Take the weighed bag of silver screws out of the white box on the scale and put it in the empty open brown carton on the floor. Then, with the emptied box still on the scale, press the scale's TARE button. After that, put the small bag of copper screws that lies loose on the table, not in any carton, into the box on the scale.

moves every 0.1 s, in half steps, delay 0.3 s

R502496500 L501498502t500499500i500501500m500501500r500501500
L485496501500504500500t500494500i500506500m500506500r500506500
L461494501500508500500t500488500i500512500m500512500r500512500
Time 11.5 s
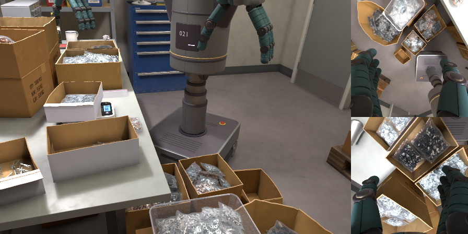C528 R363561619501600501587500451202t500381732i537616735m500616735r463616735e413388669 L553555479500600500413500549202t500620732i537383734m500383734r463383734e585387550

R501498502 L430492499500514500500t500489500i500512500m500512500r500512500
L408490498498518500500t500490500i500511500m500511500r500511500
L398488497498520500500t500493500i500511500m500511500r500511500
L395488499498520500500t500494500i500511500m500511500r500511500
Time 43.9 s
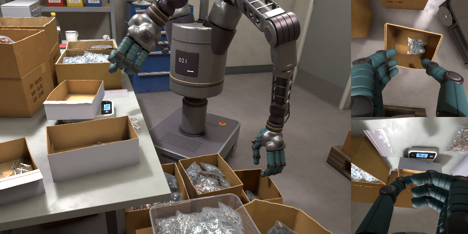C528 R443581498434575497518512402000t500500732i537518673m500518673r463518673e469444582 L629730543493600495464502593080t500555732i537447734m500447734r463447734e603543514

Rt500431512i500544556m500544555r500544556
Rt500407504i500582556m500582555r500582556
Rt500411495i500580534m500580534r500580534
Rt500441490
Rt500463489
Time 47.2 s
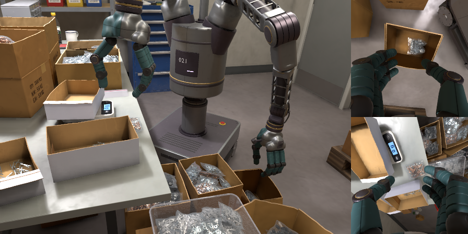C528 R457586462490599492599510497095t500435732i537558734m500558734r463558734e443472575 L629730543494600495464502593080t500555732i537447734m500447734r463447734e603543514

R508502475508478494500t500502500i500499500m500499500r500499500
R506502483505484495500i500502500m500502500r500502500
Rm500501500
R502498500498498501500
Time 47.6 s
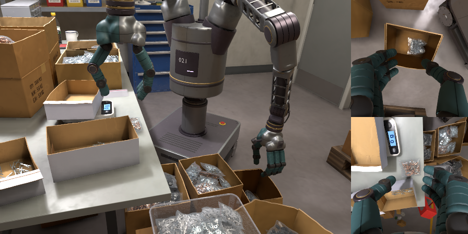C528 R459587455499600500598501518091t500438732i537557734m500558734r463558734e451487567 L629730543494600495464502593080t500555732i537447734m500447734r463447734e603543514

hold
hold
R500522506
R502548509
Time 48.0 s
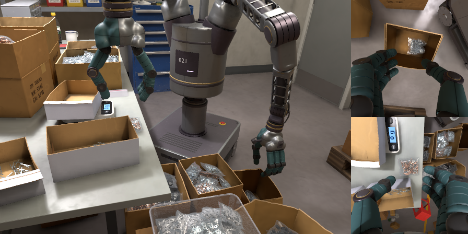C528 R460588454501600501597499522092t500438732i537558734m500558734r463559734e453490565 L629730543494600495464502593080t500555732i537447734m500447734r463447734e603543514

R502568509
R503568505
R501566504
R499560504
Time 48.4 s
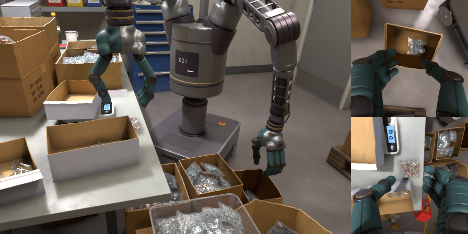C528 R460597454500600501598500522092t500438732i537559734m500558734r463559734e452493565 L629730543493600495464502593080t500555732i537447734m500447734r463447734e603543514

R499550504e500542494
R499538504
R499532504
R500526502
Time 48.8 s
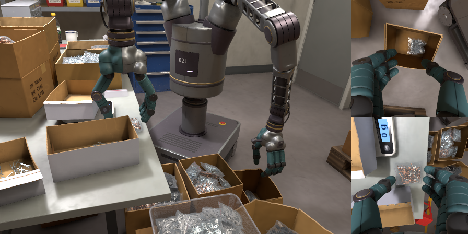C528 R460611455500600501598500522092t500438732i537559734m500558734r463559734e452500564 L629730543493600495464502593080t500555732i537447734m500447734r463447734e603543514

R500514502
hold
Rm500501500
R499498504
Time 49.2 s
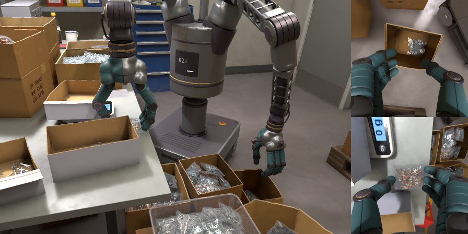C528 R460617455500600500598500522092t500438732i537559734m500558734r463559734e452504563 L629730543493600495464502593080t500555732i537447734m500447734r463447734e603543514

hold
Rt500506500i500494500m500494500r500495500
Rt500511500i500489500m500489500r500489500
Rt500512500i500488500m500488500r500488500
Rt500512500i500488500m500488500r500488500
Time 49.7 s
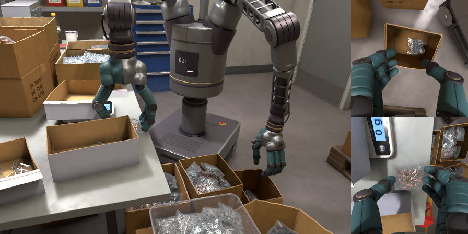C528 R460617455500600500598500522092t500439732i537558734m500558734r463558734e451503564 L629730543493600495464502593080t500555732i537447734m500447734r463447734e603543514

Rt500512500i500488500m500488500r500488500
Rt500512500i500488500m500488500r500488500
Rt500500499i500487500m500488500r500488500
Ri500487500m500487500r500487500
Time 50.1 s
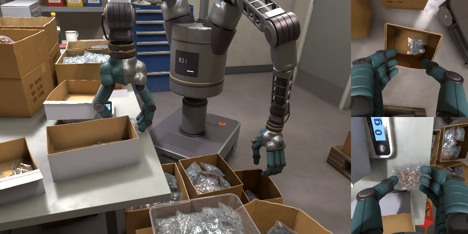C528 R460617455500600500598500522068t500450732i537545735m500546735r463545735e451503564 L629730543493600495464502593080t500555732i537447734m500447734r463447734e603543514

Ri500487499m500487499r500487499
Ri500486499m500487499r500487499
Rt500501500i500488499m500486499r500488499
Rt500509499i500497499m500497499r500497499
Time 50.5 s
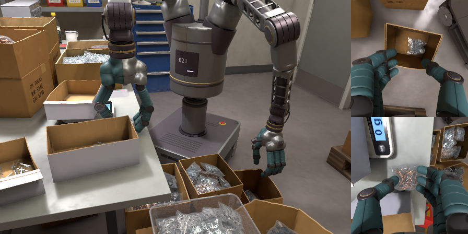C528 R460617455500600500598500522057t500448732i537532735m500533735r463532735e451503563 L629730543493600495464502593080t500555732i537447734m500447734r463447734e603543514

Rt500519496i500495497m500494497r500495497
Rt500527494i500492496m500492496r500492496
hold
Rt500518496i500491498m500491498r500491498
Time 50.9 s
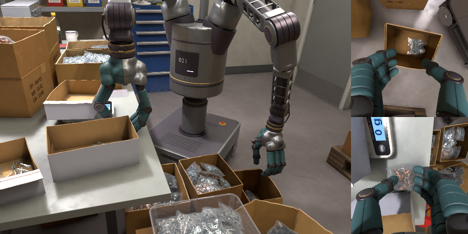C528 R460617455500600500598500522048t500451732i537525734m500527734r463525734e451503563 L629730543493600495464502593080t500555732i537447734m500447734r463447734e603543514

Rt500514497i500491499m500490498r500492499
Rt500512497i500492499m500490498r500492499
Rt500512497i500492498m500490498r500492499
Rt500511497i500492498m500490498r500492498
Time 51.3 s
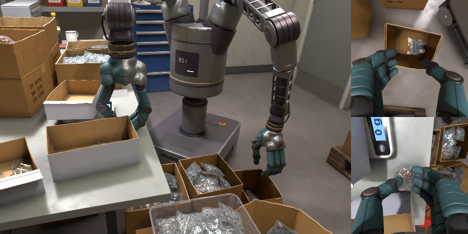C528 R460617455500600500598500522025t500468728i537518732m500521733r463518732e451503563 L629730543493600495464502593080t500555732i537447734m500447734r463447734e603543514

Rt500511497i500492498m500491498r500492498
Rt500511497i500492498m500491497r500493498
Rt500511497i500493498m500491497r500493498
Ri500493498m500491497
